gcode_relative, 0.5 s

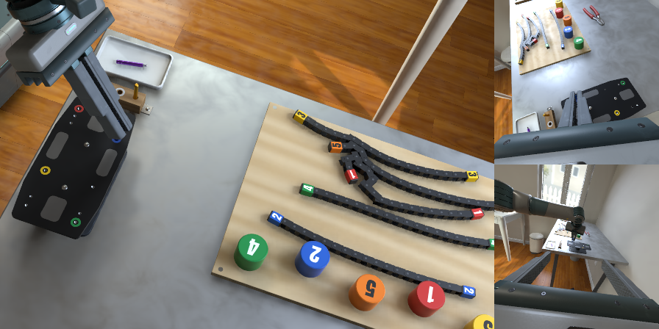R 596 -64 243, 65 70 -30, 75 -65 12, 128. L 903 296 80, 42 40 -81, 68 -73 0, 5. Camera 1411 152 839, -45 32 -83, 31 93 19

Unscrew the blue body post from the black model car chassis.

T1 G91 G1 X0.0 Y0.1 Z0.0
T2 G91 G1 X1.0 Y0.4 Z1.0 A0.3 B-0.1 C4.1 S0.5
